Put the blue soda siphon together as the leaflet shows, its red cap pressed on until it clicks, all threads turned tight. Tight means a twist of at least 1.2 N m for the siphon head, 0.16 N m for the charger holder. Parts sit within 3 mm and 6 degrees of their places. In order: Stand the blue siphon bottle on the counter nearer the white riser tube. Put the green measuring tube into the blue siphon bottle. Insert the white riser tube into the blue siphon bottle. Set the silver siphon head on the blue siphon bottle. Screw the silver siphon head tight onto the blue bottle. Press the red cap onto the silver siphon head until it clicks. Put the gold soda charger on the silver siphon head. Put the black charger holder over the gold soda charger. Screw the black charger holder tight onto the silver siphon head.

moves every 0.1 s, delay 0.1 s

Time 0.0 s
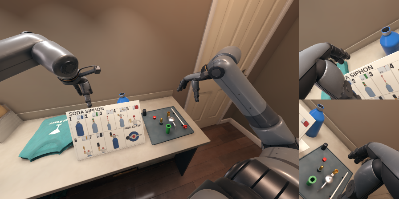C536 R548569361500600500451500587096t517487622i529606624m506607625r482607621e607579289 L426565346500600500548500413096t517513622i529394623m506393625r482393621e390532250 E471535

hold
Rt500499499i500502499
Rt500492497i501509496m500505498r500502499
Rt500484492i502516491m500514492r499510495
Rt500480488i502521485m500519487r499514491
Rt500483487i502517487m500518486r498520485
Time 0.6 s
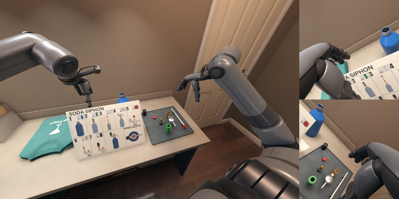C536 R548569361500600500451500587096t517480619i530612621m506612622r482609620e607579289 L426565346500600500548500413096t517513622i529394623m506393625r482393621e390532250 E471535

Ri501511489m500512489
Rr499510491
Rm500503498
hold
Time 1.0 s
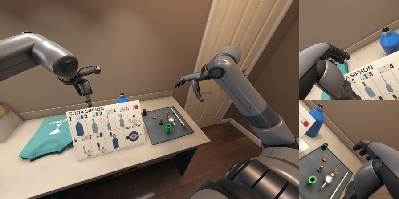C536 R548569361500600500451500587096t517464607i532629607m506630608r480629605e607579289 L426565346500600500548500413096t517513622i529394623m506393625r482393621e390532250 E471535

hold
Lr501511502
Lr504542495
Lr505564468
Lr504554450
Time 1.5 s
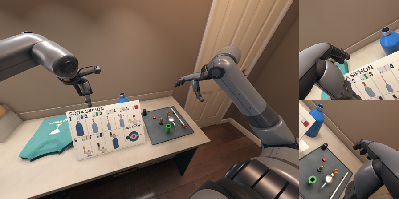C536 R548569361500600500451500587096t517464607i532630606m506631608r480630604e607579289 L426565346500600500548500413096t517513622i529394623m506393625r484420621e390532250 E471535

Lr501527455
hold
Lr500501492
Rt500501500i500499501m500499501r500500501 Lr500499495
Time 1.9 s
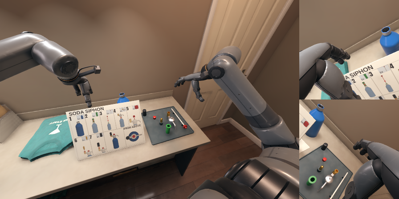C536 R548569361500600500451500587096t517464607i532630606m506631608r480630604e607579289 L426565346500600500548500413096t517513622i529394623m506393625r487461572e390532250 E471535

R494503505499500503500t500505505i499493506m500493506r501494506 Lr500499496
R485509513497501507500t500509509i499488510m500488510r501489510
R475515523494501512500i500498501m500498500r501493505
R466521531492501517500t500515508i500491504m500494502r501494505
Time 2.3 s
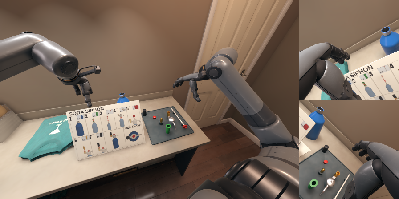C536 R545571364495600498452499587096t517468611i531624611m506626613r480626609e606579291 L426565346500600500548500413096t517513622i529394623m506393625r487460567e390532250 E471535

R460525536491502520500t500500499i500496503m500496503r500497502
R458526537490502522500t500498499
R458526537490502522500t500496498i500499502
R458526536491502521500m500499501
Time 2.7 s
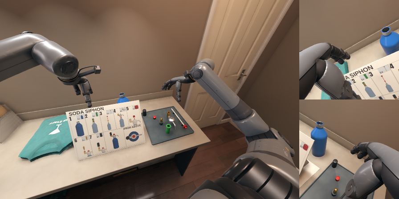C536 R528581377468593484454499589096t517476616i530618616m506620617r481620613e600581299 L426565346500600500548500413096t517513622i529394623m506393625r487460567e390532250 E471535

R457527536491502521500
R457528536491502522500t500501500
R457528536491502522500
R456528536491502521500
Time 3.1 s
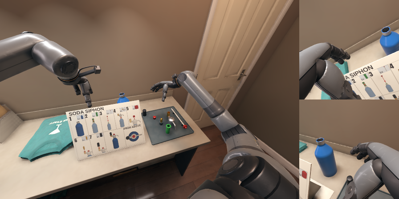C536 R509591393440575472456499590096t517474616i530618616m506619618r481619614e585590309 L426565346500600500548500413096t517513622i529394623m506393625r487460567e390532250 E471535

R456528536491503521500
R456528535490503521500
R460525529491502518500
R469519521494502513500
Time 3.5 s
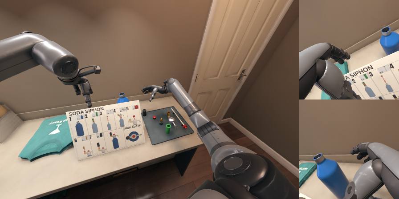C536 R490602409419547464459499591096t517476616i530618616m506619618r481619614e563595319 L426565346500600500548500413096t517513622i529394623m506393625r487460567e390532250 E471535

R475516517496502511500
R478515515496502510500
R477515508497501507500
R475515501498500504500
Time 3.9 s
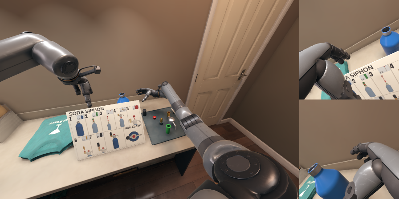C536 R478609418412528463461500592096t517476616i530618616m506619618r481619614e546588326 L426565346500600500548500413096t517513622i529394623m506393625r487460567e390532250 E471535

R477515499499501502500
R478514495499501502500e475482505
R480513492e480490502
R483510492e488495501
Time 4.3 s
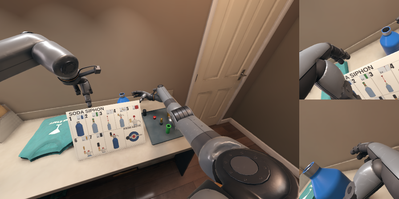C536 R466617417410522463462500592096t517476616i530618616m506619618r481619614e532579329 L427565346500600500548500413096t517513622i529394623m506393625r487460567e390532250 E471535

R492505497e495497501
R498501499e498499502
hold
hold
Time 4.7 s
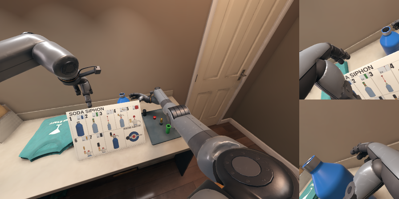C536 R463619415410522463462500592096t517476616i530618616m506619618r481619614e531579329 L427565346500600500548500413096t517513622i529394623m506393625r487460567e390532250 E471535

Rt500501500i500499500m500499500r500497502
Rt500506503i500496502m500498501
Rt500502501i500498502m500497502r500498501
Rt500506502i500497501m500498500r500499501
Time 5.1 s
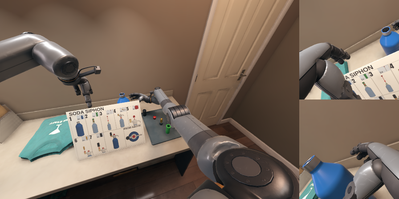C536 R463619415410522463462500592096t517478617i530616617m506618618r481617615e531579329 L427565346500600500548500413096t517513622i529394623m506393625r487460567e390532250 E471535

Rt500512504i500494502m500496501
Rt500498499i500499500m500499500
R500500500t500503501i500497502m500498502
R495502500500502500500t500492496i500504499m500502500e504529489
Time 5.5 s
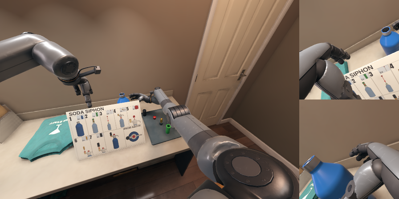C536 R463619415410522463462500592096t517484619i530612619m506615619r481616616e531579329 L426565346500600500548500413096t517513622i529394623m506393625r487460567e390532250 E471535

R490503497500503500500m500501500e505546480
R487504494500504500500t500495498e503537481
R486502495500505500500
R480504493500504500500
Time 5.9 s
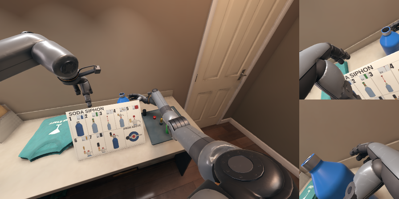C536 R459620414408523467466500594096t517478617i530615618m506616619r481616616e532592323 L426565346500600500548500413096t517513622i529394623m506393625r487460567e390532250 E471535

R474506492500503501500t500502501i500498501m500499501r500498501
R474506492t500504502i499495503m500496503r501494503
R479505494
R488503496t500505503i499495503m500495503r501495503
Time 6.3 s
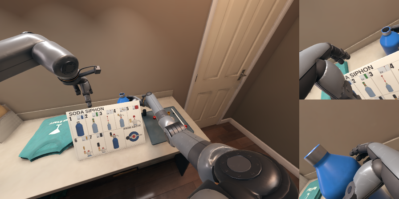C536 R448622411407522470469500595096t517481618i530612620m506613622r482612618e528596319 L427565346500600500548500413096t517513622i529394623m506393625r487460567e390532250 E471535

Ri500496502m500495502r500496502
Rt500504502i500497502m500496502
Rt500505501i500498501m500499500r500495501
Rt500505501i500498501
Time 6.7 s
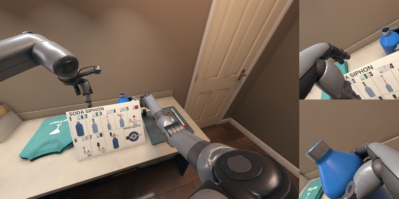C536 R447623410407522470469500595096t517484620i529608622m506608624r482608620e527597319 L426565346500600500548500413096t517513622i529394623m506393625r487460567e390532250 E471535

Rt500506501i500496501m500498500r500495501
Rt500504502i500497501
Rt500505502i500497501
Rt500505502i500498501
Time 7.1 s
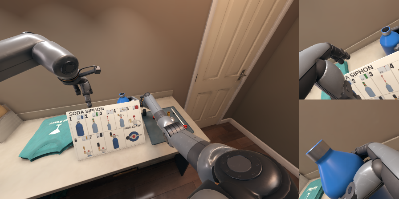C536 R447623410407522470469500595096t517488621i529605624m506607624r482603621e527597318 L426565346500600500548500413096t517513622i529394623m506393625r487460567e390532250 E471535

Rt500509503i500495502m500497502r500498500
Rt500511503i499491503m500492501
Rt500515504i499488503m500492501r501494500
Rt500517504i499486503m500494500
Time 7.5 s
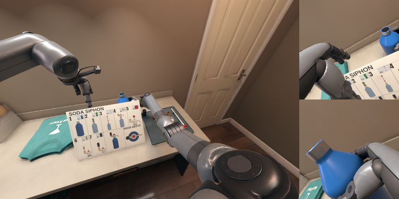C536 R447623410407522470470500595096t517487622i529606624m506601625r483600621e527597318 L426565346500600500548500413096t517513622i529394623m506393625r487460567e390532250 E471535

Rt501518504i499487503m500496500
R499499500t501520504
R499492500t501520504m500495500
R500482500t501521505i499490503r500496501
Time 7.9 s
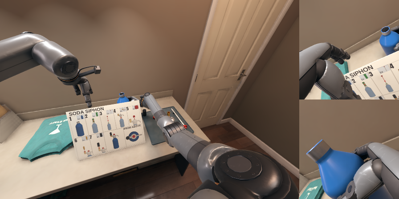C536 R447622410407522470469500595096t516489622i529602624m506601625r483600620e527597318 L426565346500600500548500413096t517513622i529394623m506393625r487460567e390532250 E471535

R500471500
R501466500t504522505i499487503m500494501r500495501
R505466501500502500500
R511468504500504500500t505527505i499484503r500495501
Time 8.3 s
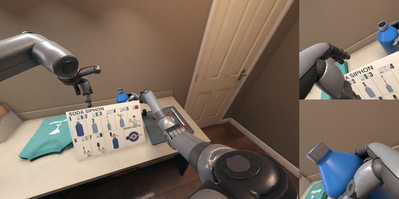C536 R447612410407522470470500595096t515487621i529604624m506601625r483601621e529599317 L427565346500600500548500413096t517513622i529394623m506393625r487460567e390532250 E471535

R523476510501508500500
R536485517501513500500t504529505i499485503m500492500
R546492521500516500500
R551495522500517500500t503527504i499484503m500490500r500494501
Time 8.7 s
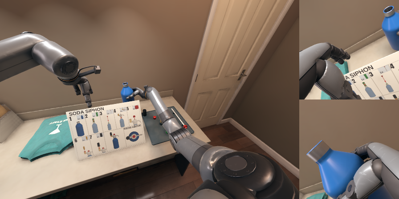C536 R459603417404523485484500599095t517490623i529602624m506601625r483601621e535603315 L427565346500600500548500413096t517513622i529394623m506393625r487460567e390532250 E471535

R551497523500518500500t503528504r500493501
R550498523500519500500t503529504i499482504r500493501
R549498523501519500500t503531504m500489501r500493501
R550498523501518500500
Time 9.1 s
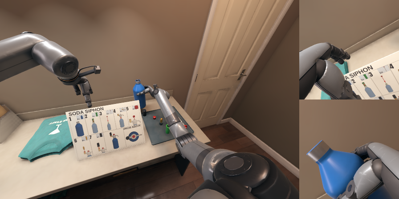C536 R481603428403523512512500599095t517491623i529603624m506601625r483600621e542607311 L426565346500600500548500413096t517513622i529394623m506393625r487460567e390532250 E471535

R550499523500518500500t503533504i498479504r500493501
R551499523500519500500
R549499523500519500500t503535504i498478504m500489500r500493501
R548498523500519500500t504537504
